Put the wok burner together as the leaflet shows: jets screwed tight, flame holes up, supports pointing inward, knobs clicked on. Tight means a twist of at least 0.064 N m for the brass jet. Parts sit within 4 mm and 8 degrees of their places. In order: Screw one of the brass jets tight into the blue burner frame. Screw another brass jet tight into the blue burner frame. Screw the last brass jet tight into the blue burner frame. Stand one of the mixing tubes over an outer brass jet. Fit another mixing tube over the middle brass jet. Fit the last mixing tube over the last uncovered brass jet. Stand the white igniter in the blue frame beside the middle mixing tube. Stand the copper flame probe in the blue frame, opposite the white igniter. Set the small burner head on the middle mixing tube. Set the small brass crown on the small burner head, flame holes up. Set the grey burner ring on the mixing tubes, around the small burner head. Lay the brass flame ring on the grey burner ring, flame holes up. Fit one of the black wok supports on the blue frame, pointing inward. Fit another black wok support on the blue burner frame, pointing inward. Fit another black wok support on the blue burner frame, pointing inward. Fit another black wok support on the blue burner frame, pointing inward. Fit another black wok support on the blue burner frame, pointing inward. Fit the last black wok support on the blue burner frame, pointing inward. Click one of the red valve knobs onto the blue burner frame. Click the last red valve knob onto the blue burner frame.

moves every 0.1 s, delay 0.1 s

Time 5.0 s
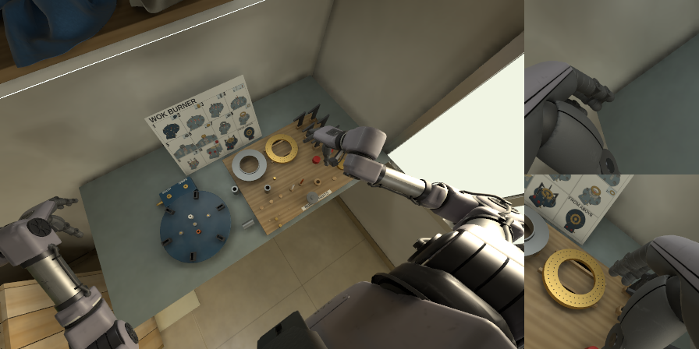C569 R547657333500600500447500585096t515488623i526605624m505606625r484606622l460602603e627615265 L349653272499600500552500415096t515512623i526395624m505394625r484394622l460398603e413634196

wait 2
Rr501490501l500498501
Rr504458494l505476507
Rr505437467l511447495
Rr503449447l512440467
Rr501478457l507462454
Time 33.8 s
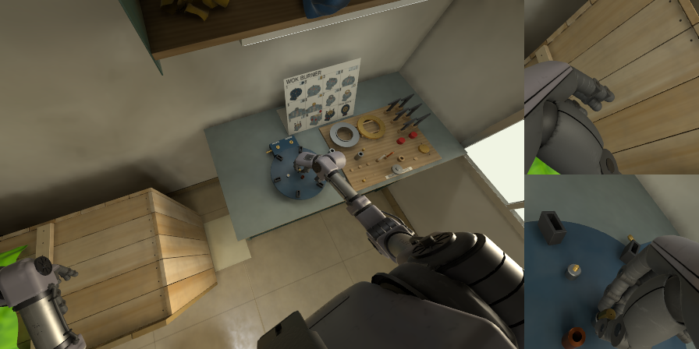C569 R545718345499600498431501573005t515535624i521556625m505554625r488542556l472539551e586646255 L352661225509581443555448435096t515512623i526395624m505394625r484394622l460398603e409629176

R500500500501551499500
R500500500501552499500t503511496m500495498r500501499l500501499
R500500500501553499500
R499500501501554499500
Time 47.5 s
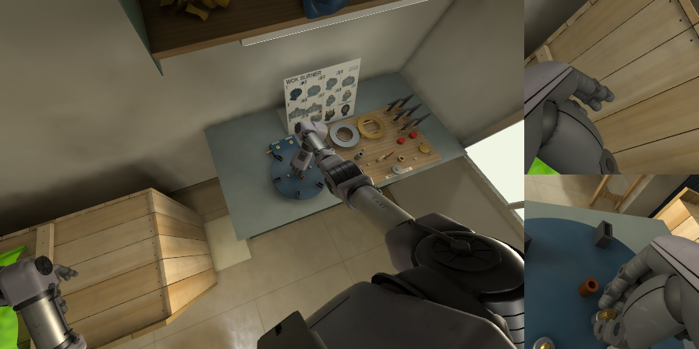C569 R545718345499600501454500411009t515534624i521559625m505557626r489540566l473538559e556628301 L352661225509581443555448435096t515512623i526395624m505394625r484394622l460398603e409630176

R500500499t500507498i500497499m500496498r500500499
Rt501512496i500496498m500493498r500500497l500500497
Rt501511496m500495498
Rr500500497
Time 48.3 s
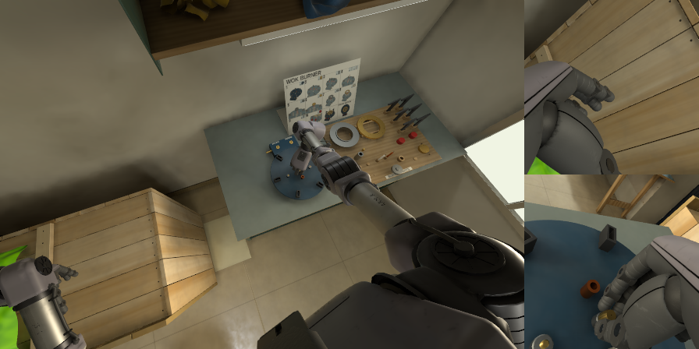C569 R545718345500600500456500410007t515534624i521557625m505556625r489540561l473538555e554627303 L352661225509581443555448435096t515512623i526395624m505394625r484394622l460398603e409630176

R500500499500546500500i500495499m500495498r500501497l500501498
R500500499500553500500t501514495i500495498r500501497l500501498
R500501499500554501500m500494497l500501498
R500501499500555501500i500494498m500493497r500501498
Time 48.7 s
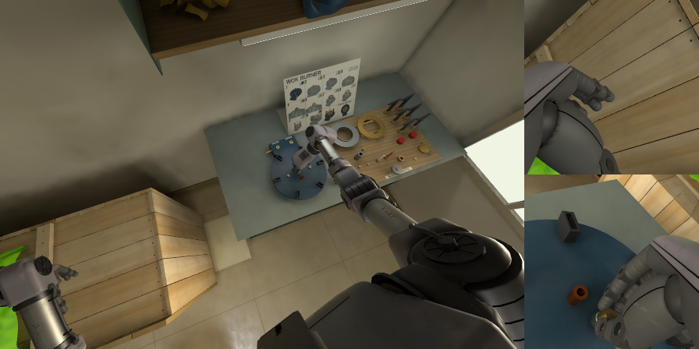C569 R545718345501600500413501451005t515536624i521557625m505555625r488541558l473539552e573637288 L352661225510582443555448435096t515512623i526395624m505394625r484394622l460398603e409629176

R499501499500556501500t503514495l500501499
R499501500501556501500
R500501500501556500500
R500500500501555500500
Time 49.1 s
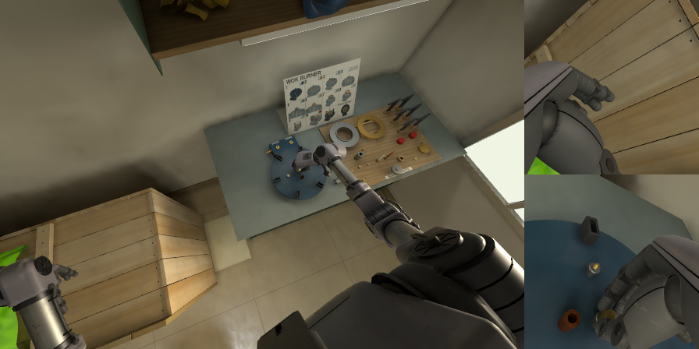C569 R545718345500600499404500527005t515535624i521556625m505555625r488542556l472540551e589642269 L352661225510582443555448435096t515512623i526395624m505394625r484394622l460398603e409629176

R499500500501552500500
R499500500501550500500
R499500500500551500500
R499500501500553500500
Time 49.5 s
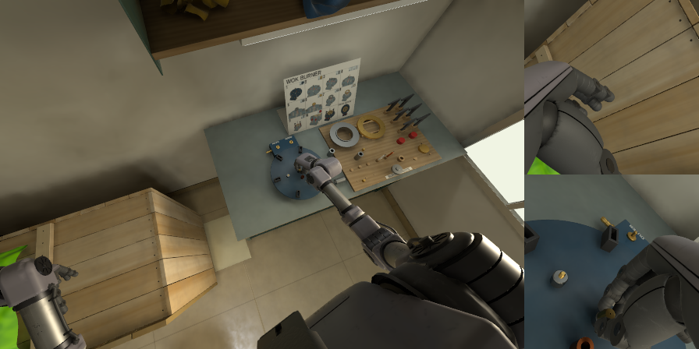C569 R545718345499600499457501591005t516536624i521557625m505554625r488542556l472540551e580648250 L352661225509581443555448435096t515512623i526395624m505394625r484394622l460398603e409629176

R499500501501547499500
R499500501501529499500
R499500501501512499500
hold
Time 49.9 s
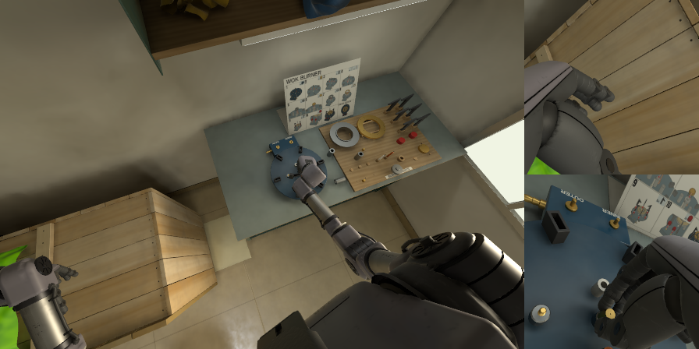C569 R545718345499600499509501600005t516536624i521557625m505554625r488542556l472540551e571650247 L352661225509581443555448435096t515512623i526395624m505394625r484394622l460398603e409630176

hold
R500500501500511500500t502517494i499492497m500494497r500501500
R500500501500523500500t503528488i499487494m500489494r500501501l500500501
R499500501500528500500t504533484i499484493m500487493
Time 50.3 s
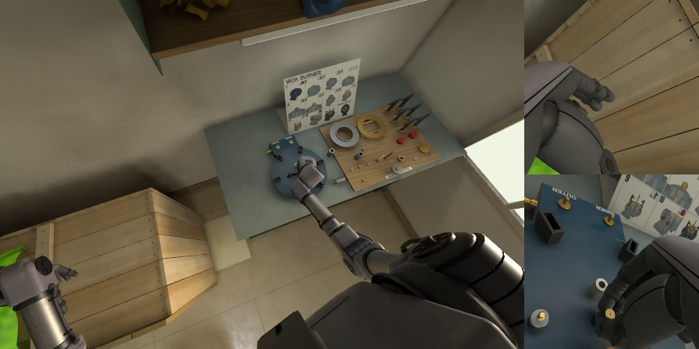C569 R545718345499600500517500599004t516536624i521557625m505553624r488542556l472540551e569650247 L352661225509581443555448435096t515512623i526395624m505394625r484394622l460398603e409630176

R500500501500528500500m500486493
R500500501500529500500l500500499
R500500501499528499500r500500499
R500500501499528499500m500486492
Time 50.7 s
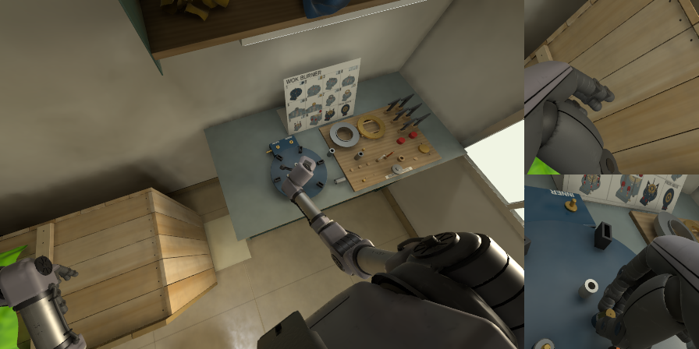C569 R544718346499600500558500581003t514536624i521555624m505554625r488543557l472540551e559650252 L352661225509581443555448435096t515512623i526395624m505394625r484394622l460398603e409630176

R501500501500529500500
R501500501500529500500
R501500501500528500500
R501500501500528500500t506533483
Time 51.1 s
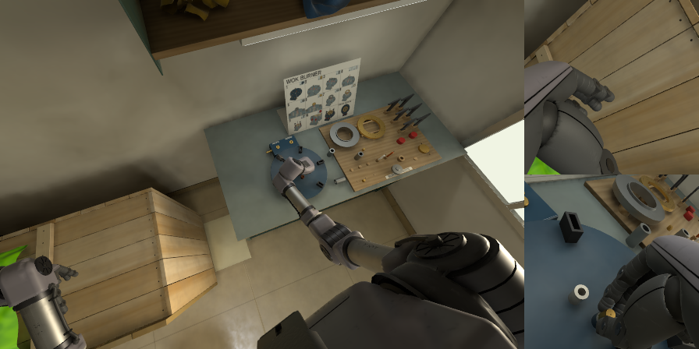C569 R545718346499600500583500555003t514536624i521555624m505554625r488543556l472540551e553649258 L352661225509581443555448435096t515512623i526395624m505394625r484394622l460398603e409630176

R501500500499529500500
R501500500499530500500
R501500500500529500500
R501500500500528500500
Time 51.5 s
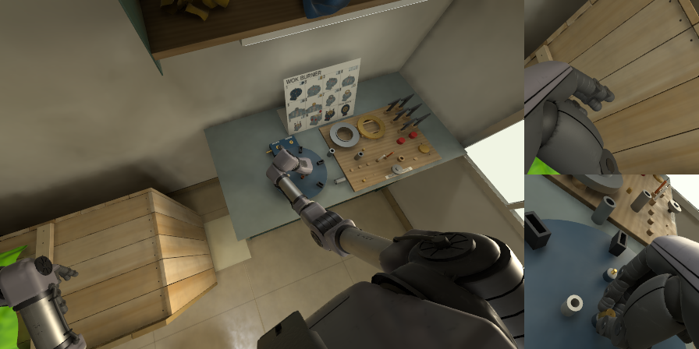C569 R545718346499600500599501517003t514537624i521556625m505554625r488543556l472540551e546646268 L352661225509581443555448435096t515512623i526395624m505394625r484394622l460398603e409630176

R501500500499529500500
R501500500499529500500
R501500500500529500500
R501500499500528500500
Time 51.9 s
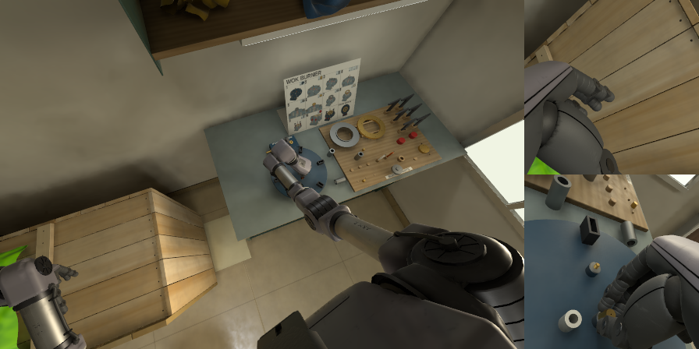C569 R545718346500600500596500471003t513537624i521555624m505555625r488543556l472540551e541639282 L352661225509581443555448435096t515512623i526395624m505394625r484394622l460398603e409630176

R501500499499528500500t509533484m500484492
R501500499499528500500
R500500499500493500500
hold
